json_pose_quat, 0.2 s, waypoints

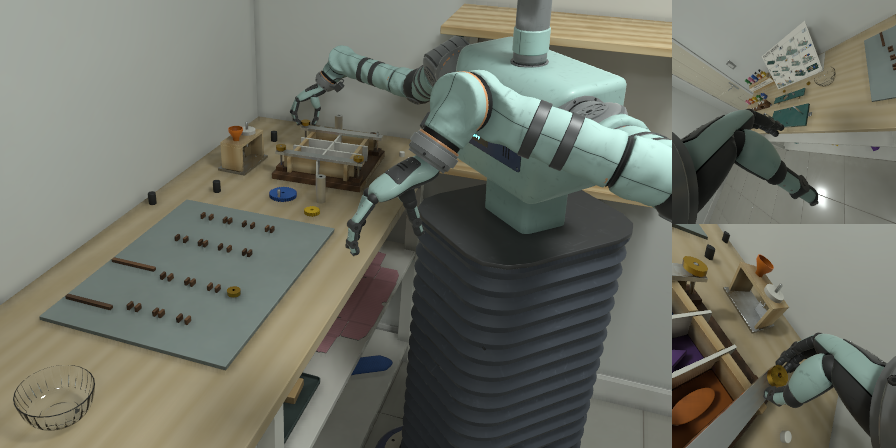R 130 -799 89, 4 4 -100, 87 -49 1, 30, tips 12 18 105, 20 60 105, 5 61 106. L 483 315 362, 0 0 -100, -100 0 0, 81, tips 13 10 103, 18 -89 104, 3 -90 105. Base. Camera 898 1032 828, -38 -79 -48, -91 42 2
{"right": {"position": [0.130, -0.799, 0.089], "rotation": [0.007, -0.862, -0.506, -0.024], "gripper": 0.030, "thumb": [0.012, 0.018, 0.105], "index": [0.020, 0.060, 0.105], "middle": [0.005, 0.061, 0.106]}, "left": {"position": [0.483, 0.315, 0.362], "rotation": [0.000, 0.707, -0.707, 0.000], "gripper": 0.081, "thumb": [0.013, 0.010, 0.103], "index": [0.018, -0.089, 0.104], "middle": [0.003, -0.090, 0.105]}, "base": [0.000, 0.000, 0.000]}

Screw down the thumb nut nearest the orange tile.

{"right": {"position": [0.131, -0.800, 0.090], "rotation": [-0.003, -0.764, -0.645, -0.023], "thumb": [0.012, 0.017, 0.105], "middle": [0.005, 0.062, 0.106]}, "left": {"position": [0.484, 0.314, 0.361], "rotation": [0.001, 0.708, -0.707, 0.000]}}
